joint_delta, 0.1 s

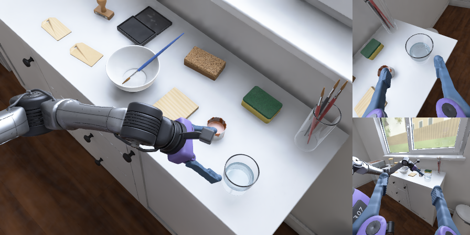R joints 34 32 -11 122 -76 65 -8, 426 -99 1117, 13 99 -7, 92 -15 -36, 100. L joints 25 46 -12 111 -144 77 23, 580 383 914, 71 1 -70, 0 -100 -1, 100. Torso joints 182. Camera 473 61 1638, 3 50 -87, 100 -3 2

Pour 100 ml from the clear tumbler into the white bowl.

L538474466480502512488500
